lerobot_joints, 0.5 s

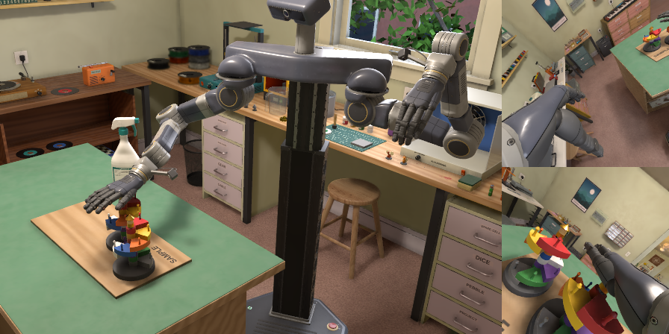R joints 98 60 -104 105 9 -33 56, 513 -423 112, 46 -12 -88, 85 -23 47, 29, tips 56 104 74, 27 143 97, 4 153 102, -18 145 97, -40 123 85. L joints 72 88 -25 98 -83 115 -172, 372 340 437, 2 -5 -100, -92 38 -4, 96, tips 15 12 123, 21 -106 124, 4 -106 125, -13 -107 122, -28 -104 102. Torso joints 645. Base. Camera 1634 304 885, -87 -25 -42, -29 96 3
{"right_j1.pos": 97.6, "right_j2.pos": 59.9, "right_j3.pos": -103.6, "right_j4.pos": 104.9, "right_j5.pos": 8.8, "right_j6.pos": -33.1, "right_j7.pos": 55.7, "right_grip.pos": 30, "right_thumb_x.pos": 56.4, "right_thumb_y.pos": 103.7, "right_thumb_z.pos": 74.4, "right_index_x.pos": 27.0, "right_index_y.pos": 143.1, "right_index_z.pos": 96.5, "right_middle_x.pos": 3.9, "right_middle_y.pos": 152.7, "right_middle_z.pos": 102.5, "right_ring_x.pos": -17.6, "right_ring_y.pos": 144.8, "right_ring_z.pos": 97.5, "right_little_x.pos": -40.3, "right_little_y.pos": 122.7, "right_little_z.pos": 84.8, "left_j1.pos": 71.6, "left_j2.pos": 88.2, "left_j3.pos": -24.7, "left_j4.pos": 98.0, "left_j5.pos": -82.8, "left_j6.pos": 115.4, "left_j7.pos": -172.3, "left_grip.pos": 100, "left_thumb_x.pos": 15.0, "left_thumb_y.pos": 12.0, "left_thumb_z.pos": 123.1, "left_index_x.pos": 21.1, "left_index_y.pos": -105.7, "left_index_z.pos": 124.2, "left_middle_x.pos": 4.0, "left_middle_y.pos": -106.2, "left_middle_z.pos": 125.3, "left_ring_x.pos": -12.6, "left_ring_y.pos": -106.9, "left_ring_z.pos": 121.5, "left_little_x.pos": -28.2, "left_little_y.pos": -104.4, "left_little_z.pos": 102.2, "t1.pos": 645.1, "forward.pos": 0.0, "left.pos": 0.0, "turn_left.pos": 0.0}

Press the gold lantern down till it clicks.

{"right_j1.pos": 97.8, "right_j2.pos": 56.6, "right_j3.pos": -104.8, "right_j4.pos": 101.7, "right_j5.pos": 6.0, "right_j6.pos": -30.8, "right_j7.pos": 55.3, "right_grip.pos": 31, "right_thumb_x.pos": 55.1, "right_thumb_y.pos": 103.8, "right_thumb_z.pos": 74.3, "right_index_x.pos": 27.0, "right_index_y.pos": 143.1, "right_index_z.pos": 96.5, "right_middle_x.pos": 4.0, "right_middle_y.pos": 152.8, "right_middle_z.pos": 102.3, "right_ring_x.pos": -17.5, "right_ring_y.pos": 144.7, "right_ring_z.pos": 97.5, "right_little_x.pos": -40.3, "right_little_y.pos": 122.7, "right_little_z.pos": 84.7, "left_j1.pos": 71.1, "left_j2.pos": 88.5, "left_j3.pos": -25.1, "left_j4.pos": 97.7, "left_j5.pos": -83.1, "left_j6.pos": 115.2, "left_j7.pos": -172.2, "left_grip.pos": 100, "left_thumb_x.pos": 15.0, "left_thumb_y.pos": 12.0, "left_thumb_z.pos": 123.1, "left_index_x.pos": 21.1, "left_index_y.pos": -105.6, "left_index_z.pos": 124.2, "left_middle_x.pos": 3.9, "left_middle_y.pos": -106.2, "left_middle_z.pos": 125.3, "left_ring_x.pos": -12.6, "left_ring_y.pos": -106.9, "left_ring_z.pos": 121.5, "left_little_x.pos": -28.2, "left_little_y.pos": -104.4, "left_little_z.pos": 102.2, "t1.pos": 644.4, "forward.pos": -0.1, "left.pos": 0.1, "turn_left.pos": 0.0}
